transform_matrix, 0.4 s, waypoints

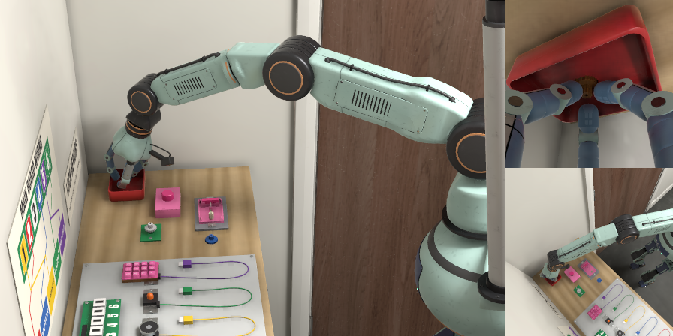R 757 -62 28, 37 -3 -93, 52 83 18, 12, tips 0 -15 146, 12 7 146, -12 6 145. Base. Camera -68 1396 1050, 28 -81 -52, -95 -32 -1
matrix: -0.768 0.523 0.371 0.757 0.551 0.834 -0.035 -0.062 -0.328 0.178 -0.928 0.028; gripper: 0.012; thumb: 0.000 -0.015 0.146; index: 0.012 0.007 0.146; middle: -0.012 0.006 0.145
base: 0.000 0.000 0.000

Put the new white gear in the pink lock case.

matrix: -0.768 0.523 0.371 0.751 0.551 0.834 -0.035 -0.055 -0.327 0.178 -0.928 0.056; gripper: 0.014; index: 0.013 0.007 0.146; middle: -0.013 0.007 0.146
